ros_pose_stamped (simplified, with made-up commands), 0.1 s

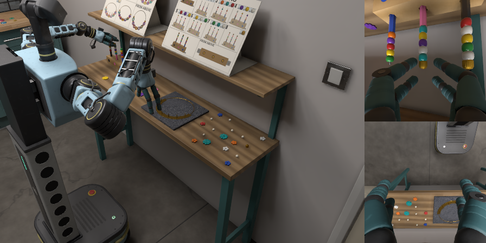R 250 -349 1072, 0 0 -100, 0 100 0, 112, tips 19 -66 131, 19 66 131, -19 66 131, -19 -66 131. L 632 490 970, 83 -27 -49, 31 95 0, 26, tips 19 21 131, 19 -21 131, -19 -21 131, -19 21 131. Base. Camera -330 -1190 1706, 55 60 -58, 74 -67 1
right_pose: {position: {x: 0.2500, y: -0.3493, z: 1.0719}, orientation: {x: -0.001, y: -1.000, z: -0.002, w: 0.002}}
right_gripper: {position: 0.1117}
right_thumb: {thumb_x: 0.0185, thumb_y: -0.0659, thumb_z: 0.1311}
right_index: {index_x: 0.0186, index_y: 0.0657, index_z: 0.1312}
right_middle: {middle_x: -0.0186, middle_y: 0.0657, middle_z: 0.1312}
right_ring: {ring_x: -0.0186, ring_y: -0.0658, ring_z: 0.1312}
left_pose: {position: {x: 0.6320, y: 0.4896, z: 0.9697}, orientation: {x: 0.135, y: 0.854, z: -0.080, w: 0.496}}
left_gripper: {position: 0.0260}
left_thumb: {thumb_x: 0.0186, thumb_y: 0.0213, thumb_z: 0.1308}
left_index: {index_x: 0.0186, index_y: -0.0209, index_z: 0.1309}
left_middle: {middle_x: -0.0186, middle_y: -0.0210, middle_z: 0.1312}
left_ring: {ring_x: -0.0186, ring_y: 0.0206, ring_z: 0.1310}
base: {forward: 0.0000, left: 0.0000, turn_left: 0.000}

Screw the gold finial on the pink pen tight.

right_pose: {position: {x: 0.2500, y: -0.3496, z: 1.0718}, orientation: {x: -0.001, y: -1.000, z: -0.002, w: 0.002}}
right_ring: {ring_x: -0.0186, ring_y: -0.0657, ring_z: 0.1312}
left_pose: {position: {x: 0.6307, y: 0.4875, z: 0.9730}, orientation: {x: 0.024, y: 0.859, z: -0.015, w: 0.511}}
left_gripper: {position: 0.0263}
left_index: {index_x: 0.0186, index_y: -0.0217, index_z: 0.1305}
left_ring: {ring_x: -0.0186, ring_y: 0.0211, ring_z: 0.1309}
base: {forward: -0.0001, left: 0.0000, turn_left: 0.001}
